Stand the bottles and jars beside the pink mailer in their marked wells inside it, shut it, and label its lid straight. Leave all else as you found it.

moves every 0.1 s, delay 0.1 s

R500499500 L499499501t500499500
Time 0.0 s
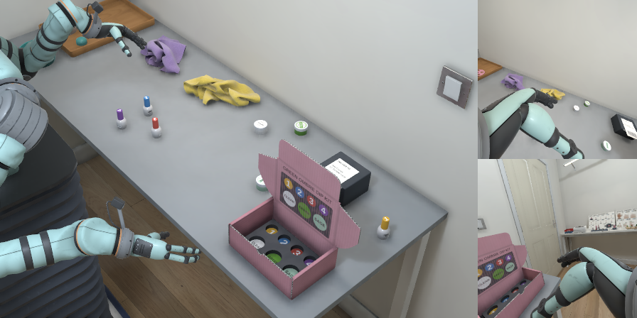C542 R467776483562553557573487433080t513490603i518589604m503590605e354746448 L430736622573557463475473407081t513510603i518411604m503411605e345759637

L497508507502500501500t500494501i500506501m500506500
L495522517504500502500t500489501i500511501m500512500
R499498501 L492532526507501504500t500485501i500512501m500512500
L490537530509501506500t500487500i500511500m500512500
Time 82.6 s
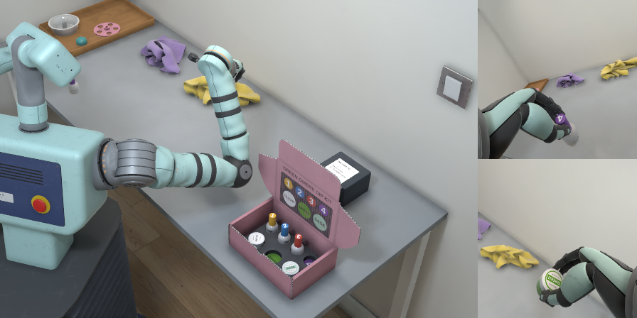C542 R489769631483594531567488573036t513513605i518562605m503562605e496793561 L368789666540592503476514404012t512475605i518450605m504451605e278776619

R448495508498484501500e500483514
R448495508498484500500e492490522
R448495508498484500500e488492527
R448495508498484501500e484493529
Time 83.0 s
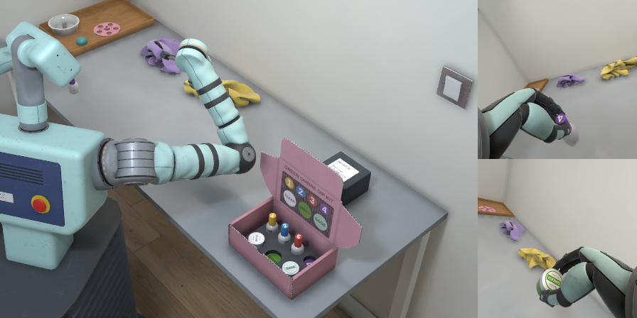C542 R466768634477595522549491587036t513513605i518562605m503562605e499784565 L368788666540592503476514404012t512475605i518450605m504451605e278776619

R448494508498484501500e481494530
R448494508498484500500e477495531
R448495508498484500500e474496532 Lt502488497m500503499
R448495508498484500500e471497531
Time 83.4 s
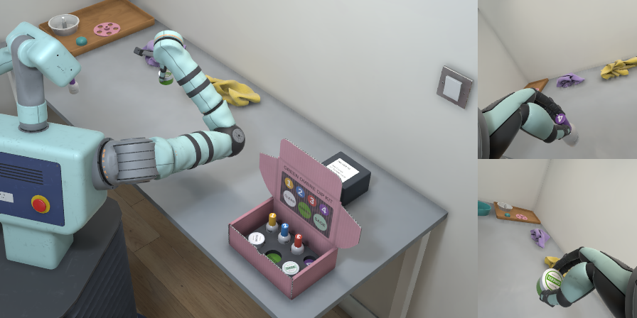C542 R444767638474596513527495596036t513513605i518562605m503562605e492780577 L368789666540592503476514404012t512475605i518450605m504451605e278776619

R448495509498485500500e467498530
R448494508498485500500e464498528
R451494507499485500500e464499524
R456495506499487500500e466500520
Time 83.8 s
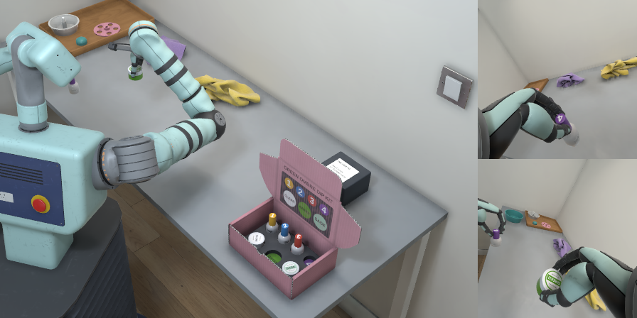C542 R421765642473596503504499600036t513513605i518562605m503562605e479777590 L368789666540592503476514404012t513475605i518449606m503451606e278776619

R467496504499490501500e472501515
R478497503500493501500
R488498501500496500500
R494497499500498500500
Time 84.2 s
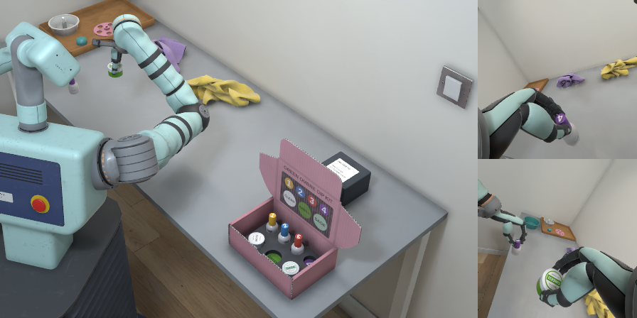C542 R408765644473596497491500600036t513513605i518562605m503562605e468776597 L368789666540592503476514404012t513475605i518449606m503451606e278776619

hold
hold
R501499499
hold
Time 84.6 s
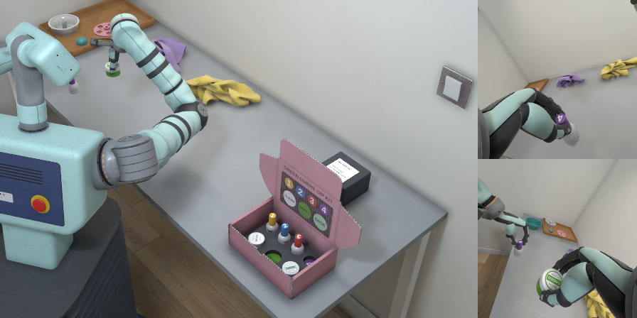C542 R407764644473596497490500599036t513513605i518562605m503562605e466776597 L368789666540592503476514404012t513475605i518449606m503451606e278776619

hold
B497496496
B492489490
B487482483
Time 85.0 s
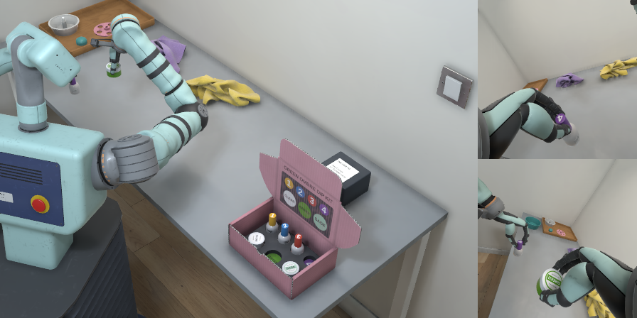C542 R409765643473596497491501600036t513513605i518562605m503562605e467776596 L369789666541591502475513404012t513475605i518449606m503451606e279776618

B482475475
B476468469
B471462463
B467458458
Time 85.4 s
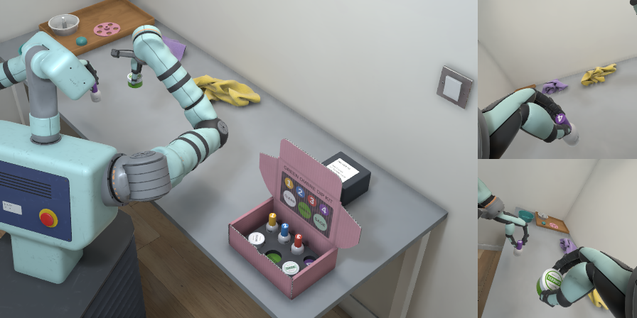C542 R428765628472596499499500600036t513513605i518562605m503562605e481776579 L391789653540592499467514406012t513475605i518449606m503451606e294775615

Rm500493497 B464454454
B461450450
B459447448
B458446447
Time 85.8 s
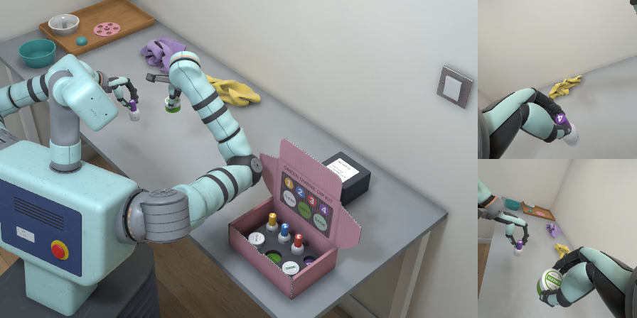C542 R458764597473596503513500599035t513513605i518561605m503562605e502776543 L425789628540592494454514412012t513475605i518449606m503451606e322775604

B458446446
B458447447
B460449449
B462452451
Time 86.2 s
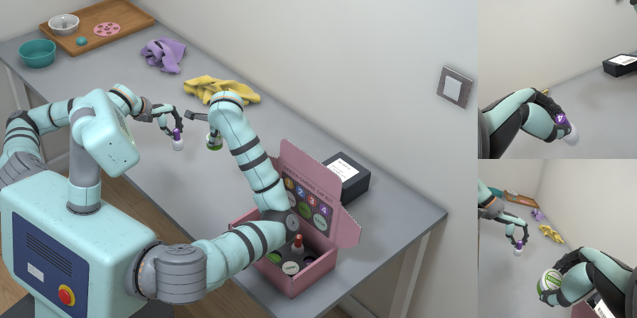C542 R487764557473596508529500596035t513513605i518561605m503562605e521776497 L459789593538592487441514421012t513475605i518449606m503451606e353775586

B465455455
B469459460
B474465466
B479472472
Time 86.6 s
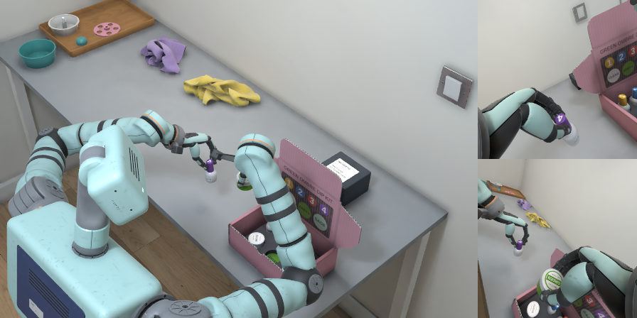C542 R505764522475596512542500591035t513513605i518561605m503562605e530776456 L482788561536592483431514429012t513475605i518449606m503451606e377776568

B484479479
B489485486
B495493493
hold
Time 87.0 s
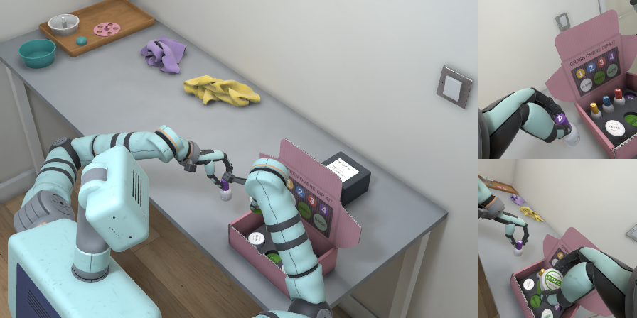C542 R511764506475596513547500588035t513513605i518561605m503562605e533776436 L490788546535592481427514433012t513475605i518449606m503451606e388776558

hold
hold
hold
hold
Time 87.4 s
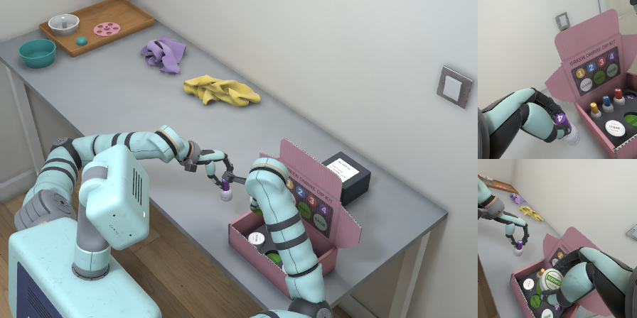C542 R510765507475596513547500588035t513513605i518561605m503562605e533776435 L490789547535591480427514433012t513475605i518449606m503451606e388776557

Lt501489497i499508497
hold
hold
hold
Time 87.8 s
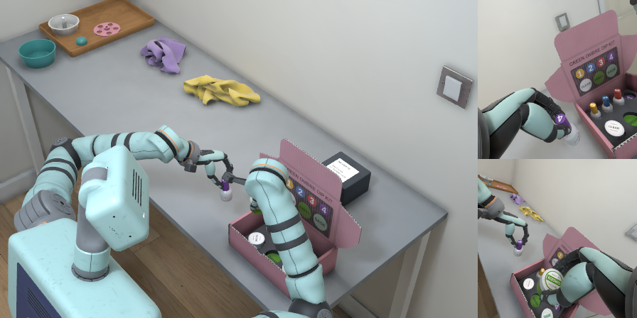C542 R510764507475596513547500588035t513513605i518561605m503562605e533776435 L490789547535592480427514433012t513475605i517449605m503451606e388776557

R506512503
R512527509
R516536513e480538502
R517540514e478538501
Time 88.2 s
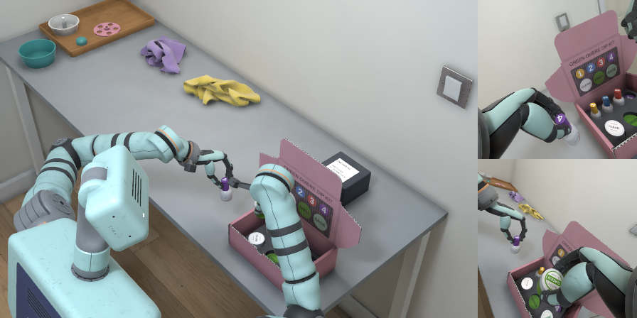C542 R514772510475596513547500588035t513513605i518561605m503562605e531782435 L490789547535592480427514433012t513475605i517449605m503451606e388776557

R516542513e480534498
R514544511e483530494
R509545507e484528490
R503546503e485528487
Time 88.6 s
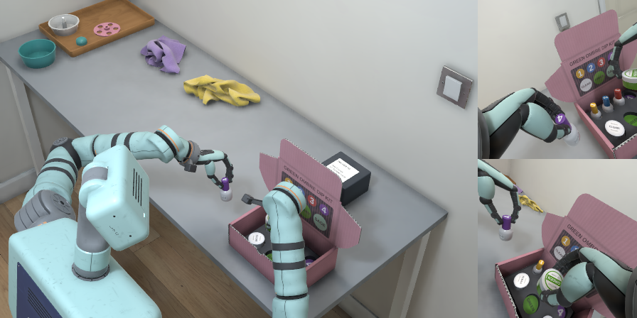C542 R521792516475596512547501588035t513513605i518561605m503562605e523797434 L490789547535592480427514433012t513475605i517449605m503451606e388776558

R500544500501499499500e486525485
R499540498
R499529498
R499520498
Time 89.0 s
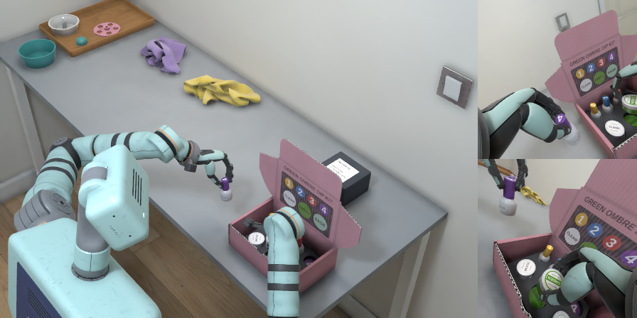C542 R521811516475596513546500589035t513513605i518561605m503562605e517807428 L490789547535592480427514433012t513475605i517449605m503451606e388775557

R499510499
R500504499
hold
Lt500489497
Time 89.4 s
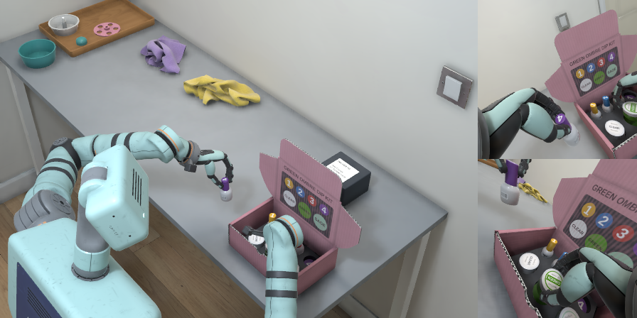C542 R521816516476596513546500589035t513513605i518561605m503562605e515810426 L490789547535592480427514433012t513475605i517449605m503451606e388776557

hold
hold
hold
hold
R501498498
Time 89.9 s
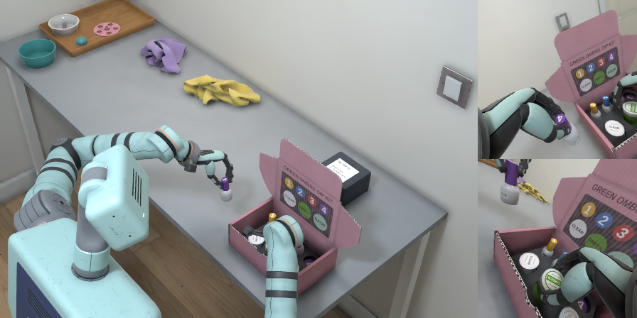C542 R521816516476596513546500589035t513513605i518561605m503562605e515810426 L490789547535592480427514433012t512475605i517449605m503450606e388776557

hold
hold
hold
R499501499500500499500
R499503499
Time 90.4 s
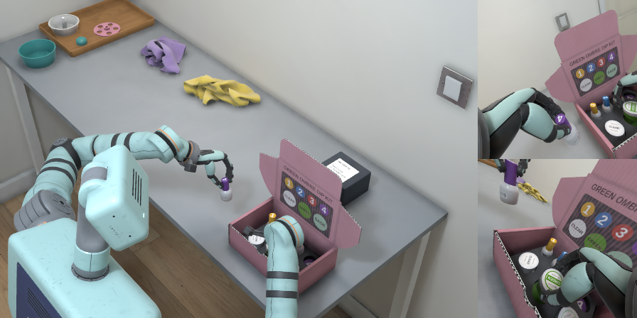C542 R521815516476596513546500589035t513513605i518561605m503562605e515810426 L490789547535592480427514433012t512475605i517449605m503450606e388776557

R499504499500500499500
R499504499
R499504499
R500504499
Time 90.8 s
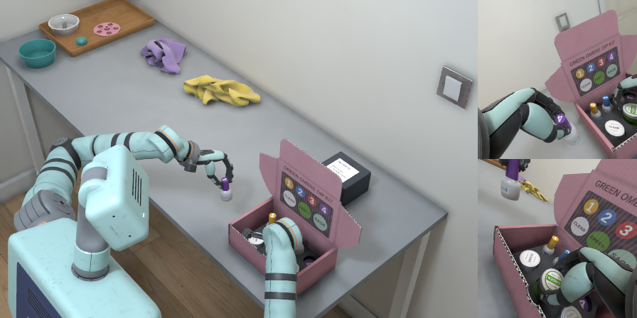C542 R521818516477597513546499589035t513513605i518561605m503562605e515811425 L490789547535592480427514433012t512475605i517449605m503450606e388776557

R500505499
R500506499
R500505498
R500503498
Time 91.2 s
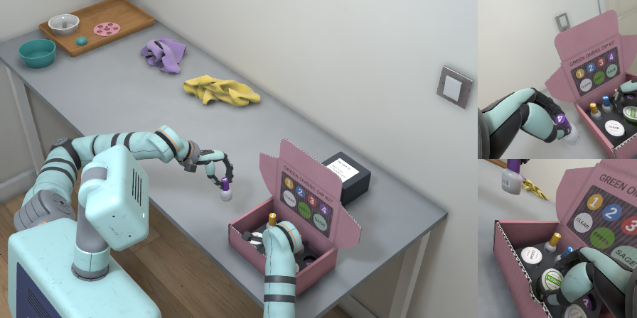C542 R521821517477597512546499589035t513513605i518561605m503562604e514812424 L490789547535592480427514433012t512475605i517449605m503450606e388776557

R500501499
hold
R499499499
hold
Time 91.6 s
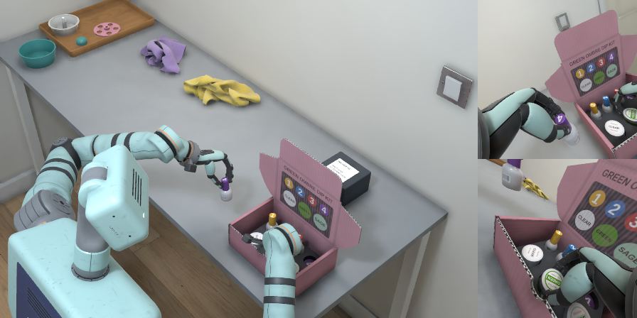C542 R521822517477597512546499589035t513513605i518561605m503562604e514812424 L490789547535592480427514433012t512475605i517449605m503450606e388776557

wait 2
Rt500509499i499495499m501497500
Rt501500500i500499500m500499500
Rt500499500i500501500m500501500
Rt500499500i500502500m500502500
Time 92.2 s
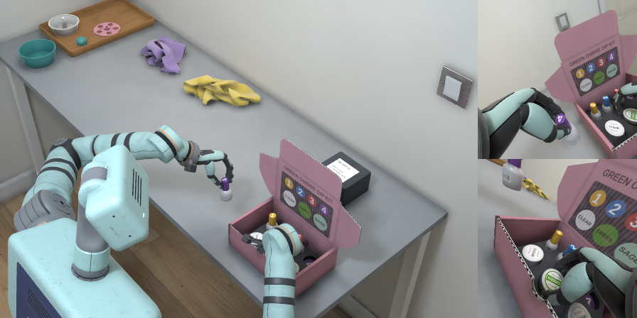C542 R521822517477597513546499589037t513512605i518562605m503562605e513813424 L490789547535592480427514433012t512475605i517449605m503450606e388776557

Rt500499500i500503500m500503500
Rt500498500i500503500m500503500
Rt500497500i500506500m500504500
Rt499498500i500505500m500504500
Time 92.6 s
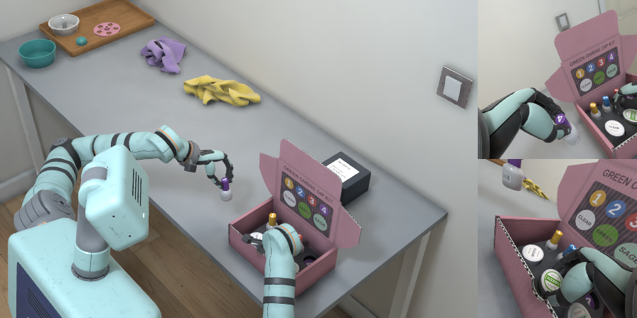C542 R521822517477597513546499589042t514510605i518565606m503565605e513813424 L490789547535592480427514433012t512475605i517449605m503450606e388776557

Rt499500500i500503500
hold
R500492498
R500481498
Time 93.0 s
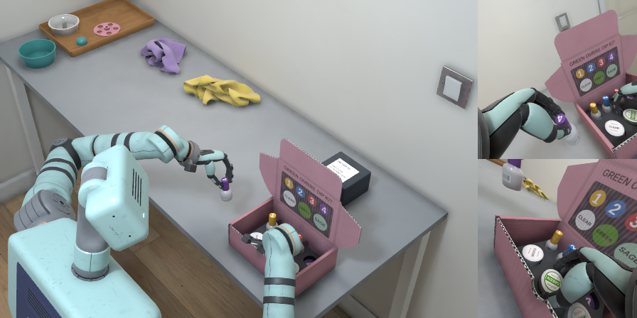C542 R521822517477597513546499589047t513509605i518569606m503569605e513813424 L490789547535592480427514433012t512475605i517449605m503450606e388776557

R501470498
R504461497
R509455493
R514452489
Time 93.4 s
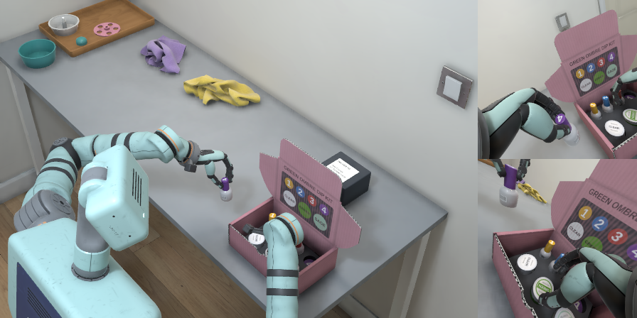C542 R522811516477597513546499589047t513509605i518569606m503569605e517808427 L490789547535592480427514433012t512475605i517449605m503450606e388776557

R518451487500503498500 L506497491500498500500
R518450486501507493500e517476506 L516496478500494500500
R518450484502510490500e515477505 L526494467499491500500
R518451483502511490500 L532492461499490500500t501488496i500509497
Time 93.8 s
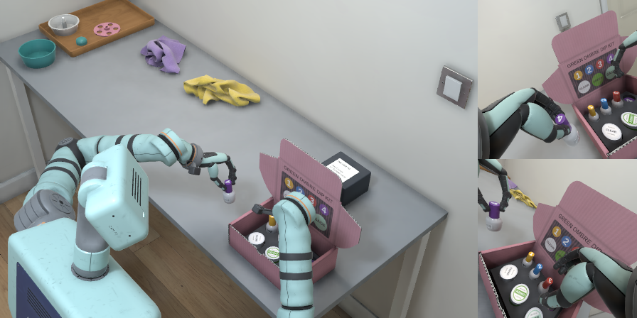C542 R529790511482597514550496586047t513509605i518569606m503569605e525798429 L493788543536591481430514430012t512475605i517450605m503450606e394776558

R518451484502511490500 L536491460500489500500t501486495i500510496
R518451485502511489500 L538490461500489500500t501484495i500511496m500504498
R519452486502511489500e512471504 L539490463499489500500
R522453489503511489500e509471506 L540492465499489499500t502484495
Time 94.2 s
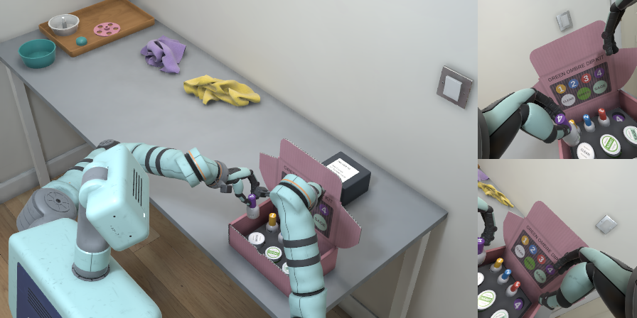C542 R538769505501598519563484576047t513509605i518569606m503569605e532785430 L509785527538591487442513420012t512475604i518450605m503450606e420775553

R523455492503511489500e508471505 L542496468499489499500
R523458493502510490500e506472505 L544502472499489499500
R520466495501508492500 L543513479499489499500
R514476497501505495500 L540525489499490499500
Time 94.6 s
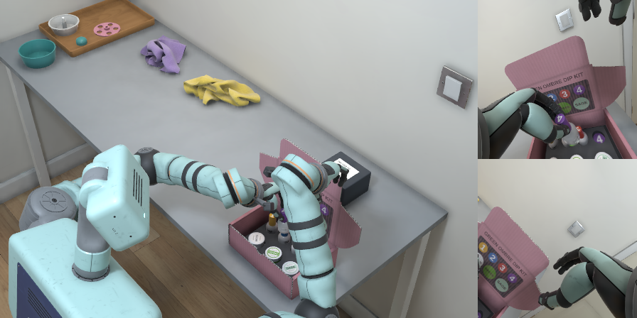C542 R550750501519596521571472565047t513509605i518569606m503569605e536772433 L528784514540591492456511411012t512474604i518450605m503450605e445771540

R507484498 L532534497499493499500
R502491499 L522539502
R500495500 L512535504500499499500
L504526503
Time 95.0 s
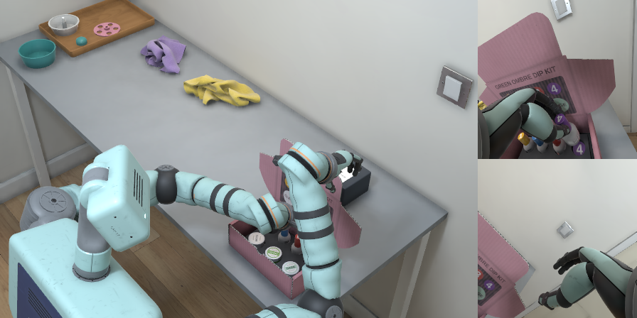C542 R555743501524595521572468561047t513509605i518569606m503569605e537767433 L543799511541591495466511407012t511474604i518450605m503450605e454775529

L500517502
L499509501t503487496i499509496
Lt503489497i499508497m501503499
hold
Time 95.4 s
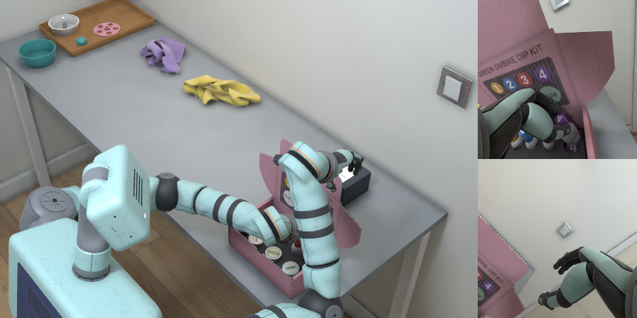C542 R555743501524595521572468561047t513509605i518569606m503569605e537767433 L545807512541591496466511406012t512475604i518450605m503450605e453779527

R498498499
hold
hold
hold
hold
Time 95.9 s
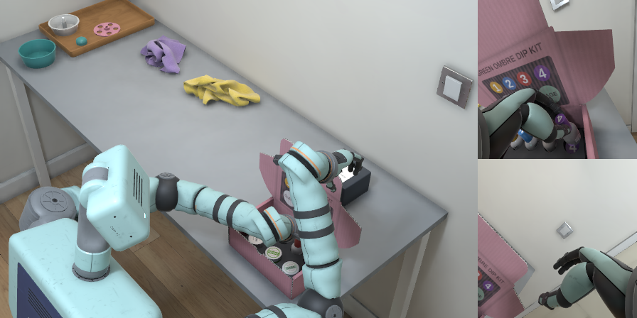C542 R555743501524595521572468561047t513509605i518569606m503569605e537767433 L545808512541591496466511406012t513475604i518450605m504450606e453779527

R497498500
R496498500
hold
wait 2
L497500502500500504500e503495500
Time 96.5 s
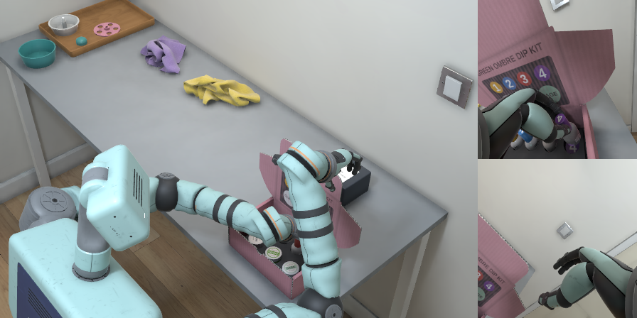C542 R554742501524595521572468561047t513509605i518569606m503569605e537767433 L545808512541591496466511406012t513475604i518450605m504450606e453779527

L496502503500499507500
L497503503499499505500m500504498
L498503501t503489497
L498505500500500501500
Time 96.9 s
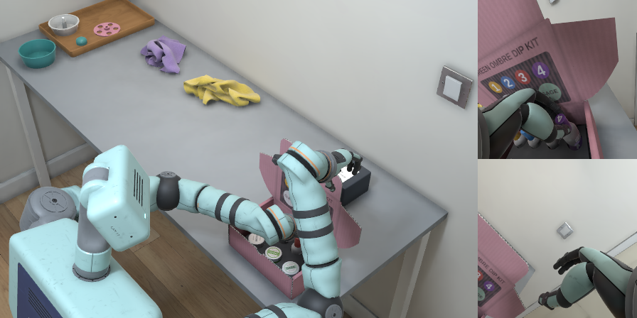C542 R554743501524595521572468561047t513509605i518569606m503569605e537767434 L544809513535593495467508406012t513475604i518450605m504450606e454778527

L498506500m500503499
L498506500
L498507499
L499506499
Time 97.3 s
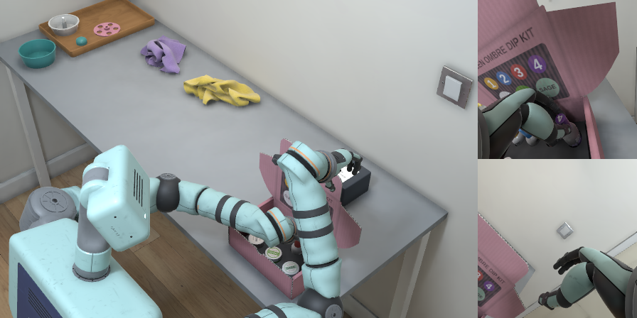C542 R554742501524595521572468561047t513509605i518569606m503569605e537767434 L544812513534594495466508406012t514475605i518450605m503451605e454779527

L499504500
Lt500488496
L498500499
hold
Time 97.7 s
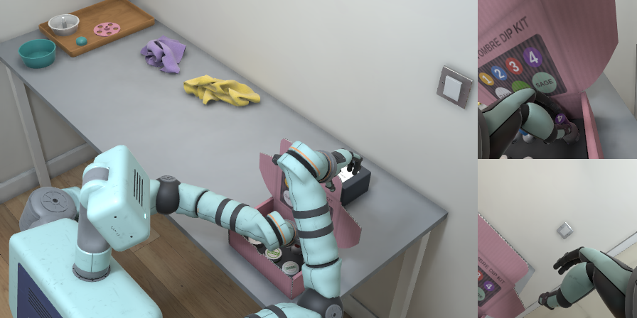C542 R554743501524595521572468561047t513509605i518569606m503569605e537767434 L544815513534594495466508406012t514475604i518450605m503451605e454780526

hold
L499499500t501489497
hold
Rt500503500i500497500m500498501 Lt501491498i500506498m500502499
Rt500505500i500495500m500495501 Lt500497500i500502500m500501500
Rm500495500 Lt500501500i500499500m500499500
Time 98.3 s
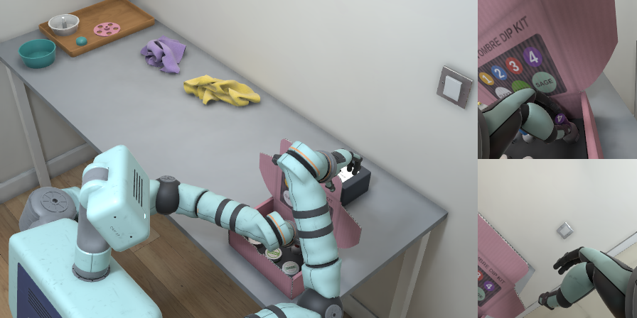C542 R554742501524595521572468561046t513510605i518569606m503569605e537767433 L544815513534594495466508406012t513475604i518450605m503451605e454780526

Rt500504500i500495500m500494500 Li500499500m500498500
Rt500504500i500494500m500495500 Lt500502500i500498500m500498500
Rt500505500m500496500 Lt500502500i500497500m500497500
Rt500503499i500498499m500499499 Lt500503500i500497500m500497500
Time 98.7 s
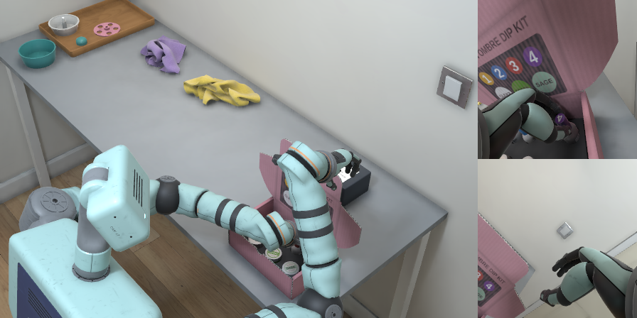C542 R554743501524595521572468561034t513515605i518562606m503562606e537767433 L544815513534594495466508406016t513477605i518448605m503449605e454780526

Rt500508498i500494499m500496499
Rt500501500i499500500m500499500 Lt500500499i500498500m500496500
Ri500501500 Lt500499500
R497499502 L499496500
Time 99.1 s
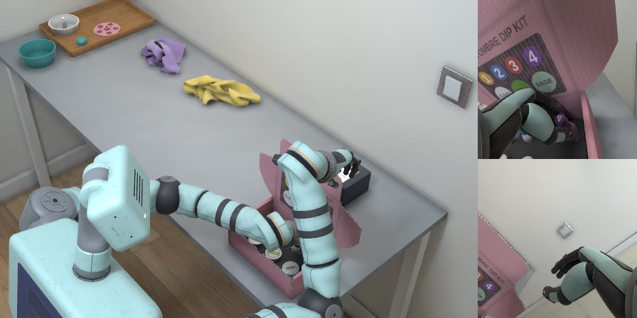C542 R554742501524595521572468561024t513521604i518557605m503558605e537767434 L544815513534594495466508406021t513479604i518445605m503446605e454780526

R490501515m500501500 L499487500i499499500
R482503530 L496477501500500499500
R477504539 L486472507498501496500e490492517
R475504543 L475472515496502493500
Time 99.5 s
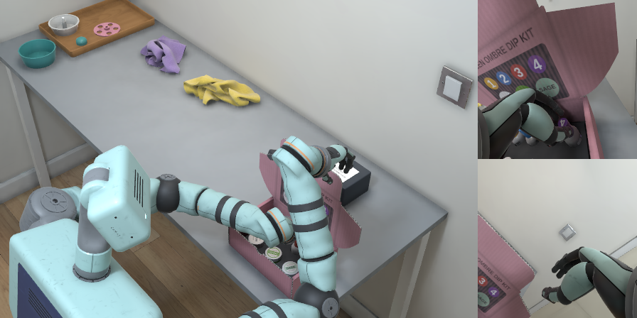C542 R551744508524595521572468561028t513519605i518560605m503560605e534766438 L544810513535594495467508406022t513478605i518444605m503443605e454779527

R475504543 L466474523494503490500
R478504538500500499500 L460477528493504488500
R483503528 L459480531492504487500
R488501518 L459482533492504487500e440502534
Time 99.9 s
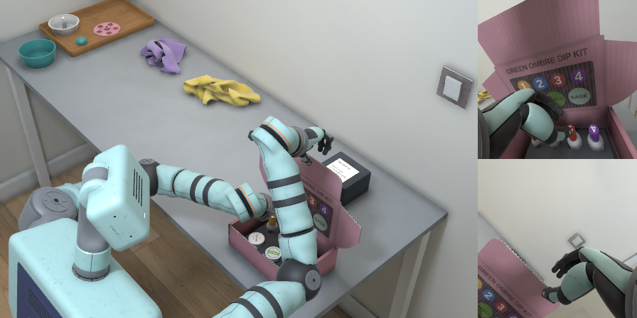C542 R541746526524595520572469561028t513519605i518560605m503560605e526761448 L531799522548587486463505407022t513478605i517444605m503443605e438779542

R494500509 L461483534492504488500e437499528
R497499503 L463484536492504488500e436498521
L465486539492504487500e436497515
L467488541493504487500e438495509
